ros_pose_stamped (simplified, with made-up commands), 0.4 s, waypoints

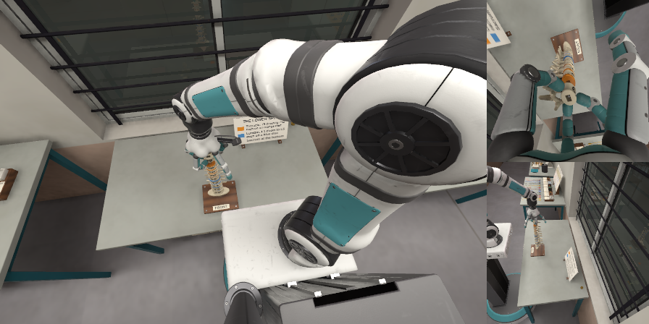R 354 238 391, 0 0 -100, -34 94 0, 27, tips 0 -22 133, 92 -30 143, 12 16 133, -13 17 133, -92 -30 143. Base. Camera 5 177 981, 47 -8 -88, -16 -99 0
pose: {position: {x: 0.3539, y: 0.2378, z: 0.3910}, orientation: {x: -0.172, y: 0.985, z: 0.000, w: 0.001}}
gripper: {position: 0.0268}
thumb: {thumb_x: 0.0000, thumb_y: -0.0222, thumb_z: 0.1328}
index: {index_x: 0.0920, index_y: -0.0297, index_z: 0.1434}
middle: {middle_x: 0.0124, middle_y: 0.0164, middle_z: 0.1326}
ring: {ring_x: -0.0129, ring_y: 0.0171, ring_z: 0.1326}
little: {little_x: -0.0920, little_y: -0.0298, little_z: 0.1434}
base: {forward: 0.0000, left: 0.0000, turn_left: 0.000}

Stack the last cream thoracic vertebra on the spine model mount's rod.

pose: {position: {x: 0.3532, y: 0.2375, z: 0.3699}, orientation: {x: -0.172, y: 0.985, z: 0.000, w: 0.000}}
gripper: {position: 0.0114}
thumb: {thumb_x: 0.0000, thumb_y: -0.0177, thumb_z: 0.1303}
index: {index_x: 0.0918, index_y: -0.0300, index_z: 0.1438}
middle: {middle_x: 0.0121, middle_y: 0.0153, middle_z: 0.1321}
ring: {ring_x: -0.0111, ring_y: 0.0129, ring_z: 0.1299}
little: {little_x: -0.0922, little_y: -0.0298, little_z: 0.1432}
